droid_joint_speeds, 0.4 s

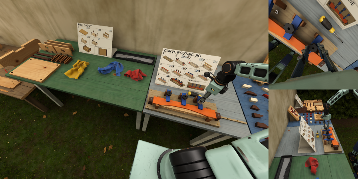R joints 64 54 59 104 -55 57 -37, 482 -189 919, 0 0 -100, 82 -57 0, 35. Torso joints 400. Base. Camera -10 155 1529, 58 16 -79, 27 -96 0

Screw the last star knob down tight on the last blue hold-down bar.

[-0.23, -0.24, -0.39, -0.01, 0.39, -0.24, 1.98, 0.82, -0.002, 0.000, 0.000, 0.000]
